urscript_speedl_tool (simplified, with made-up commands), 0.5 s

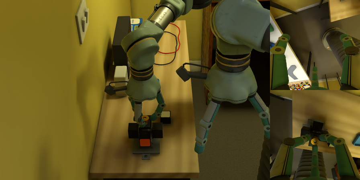R -22 753 864, 0 100 0, 35 0 94, 29, tips 0 -23 146, 20 11 147, -20 11 147. L 147 556 601, 0 100 0, -21 0 98, 142, tips 0 82 147, 71 -41 147, -71 -41 147. Camera 862, -4 60 80, 100 7 0

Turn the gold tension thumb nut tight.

right: speedl(in_tool([0.000, 0.001, 0.002, 0.00, 0.00, -2.04]), a=5)
right: rq_move(203)
right: set_thumb([0.000, 0.000, 0.000])
right: set_index([0.000, 0.000, 0.000])
right: set_middle([0.000, 0.000, 0.000])
left: speedl(in_tool([0.000, 0.000, 0.000, 0.00, 0.00, 0.00]), a=5)
left: rq_move(0)
left: set_thumb([0.000, 0.000, 0.000])
left: set_index([0.000, 0.000, 0.000])
left: set_middle([0.000, 0.000, 0.000])
